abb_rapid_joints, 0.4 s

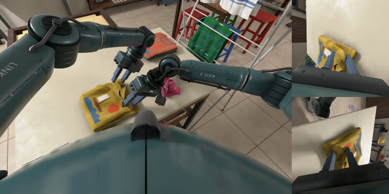R joints 64 27 -84 100 -88 55 -143, 384 59 833, -16 64 -75, -38 66 64, 34. L joints 87 -4 -121 45 101 -105 -104, 499 121 834, -32 56 -77, 38 -66 -64, 34. Torso joints 357. Base. Head 0 55. Camera 101 0 1273, 57 0 -82, 0 -100 0
T_ROB_R: MoveAbsJ [63.9,27.2,-83.7,99.9,-88.2,54.6,-143.0], vmax, fine, tool0;
T_ROB_R: g_MoveTo 33.6;
T_ROB_L: MoveAbsJ [87.3,-4.1,-121.3,45.3,101.3,-105.4,-103.9], vmax, fine, tool0;
T_ROB_L: g_MoveTo 34.2;
Set_torso [356.6];
Set_base [0.0,0.0,0.0];
Set_head [0.0,55.1];

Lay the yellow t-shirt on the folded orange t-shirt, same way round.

T_ROB_R: MoveAbsJ [64.2,28.0,-83.4,99.9,-87.6,55.1,-143.9], vmax, fine, tool0;
T_ROB_L: MoveAbsJ [87.0,-5.2,-120.8,43.0,101.1,-105.5,-105.0], vmax, fine, tool0;
Set_base [0.0,-0.1,0.0];
